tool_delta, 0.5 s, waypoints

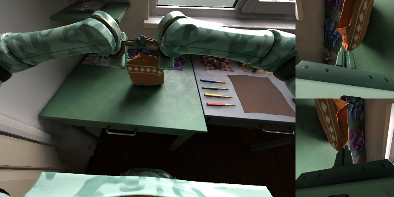R 60 273 394, -2 76 65, 3 -65 76, 3. L -92 276 405, 9 76 65, -9 65 -75, 4. Base. Head 3 55. Camera 1262, 0 82 57, 100 0 0

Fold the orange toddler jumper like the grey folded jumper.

R500452502504499499497 L502547503497500500502 B500500500
